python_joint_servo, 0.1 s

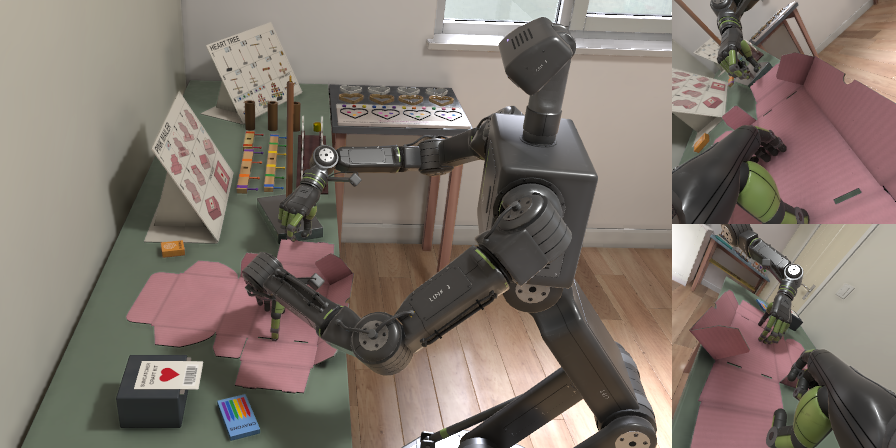R joints 37 47 -39 83 105 -61 -65, 509 -206 846, 10 30 -95, 31 90 32, 25, tips 17 21 105, 16 78 107, 6 43 74, -10 40 66, -21 39 60. L joints 49 23 -54 74 79 -69 -52, 509 53 796, 0 -2 -100, -8 100 -2, 81, tips 15 3 124, 21 -91 125, 4 -94 124, -12 -90 122, -28 -92 108. Torso joints 409. Base. Camera 264 1307 1755, 9 -87 -49, -99 -12 4
right.servo_j([0.654, 0.826, -0.684, 1.441, 1.836, -1.058, -1.128])
right.gripper.move(0.025)
right.move_thumb(0.017, 0.021, 0.105)
right.move_index(0.016, 0.078, 0.107)
right.move_middle(0.006, 0.043, 0.074)
right.move_ring(-0.010, 0.040, 0.066)
right.move_little(-0.021, 0.039, 0.060)
left.servo_j([0.862, 0.406, -0.946, 1.296, 1.387, -1.196, -0.912])
left.gripper.move(0.081)
left.move_thumb(0.015, 0.003, 0.124)
left.move_index(0.021, -0.091, 0.125)
left.move_middle(0.004, -0.094, 0.124)
left.move_ring(-0.012, -0.090, 0.122)
left.move_little(-0.028, -0.092, 0.108)
torso.move(0.409)
base.move(0.000, 0.000, 0.000)

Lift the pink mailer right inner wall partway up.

right.servo_j([0.678, 0.844, -0.713, 1.404, 1.845, -1.076, -1.150])
right.gripper.move(0.027)
right.move_thumb(0.017, 0.018, 0.106)
right.move_ring(-0.010, 0.040, 0.065)
right.move_little(-0.021, 0.039, 0.059)
left.servo_j([0.862, 0.401, -0.958, 1.284, 1.380, -1.203, -0.917])
left.gripper.move(0.080)
left.move_thumb(0.015, 0.000, 0.124)
left.move_index(0.021, -0.093, 0.125)
left.move_middle(0.004, -0.097, 0.125)
torso.move(0.407)
base.move(0.000, 0.000, -0.001)
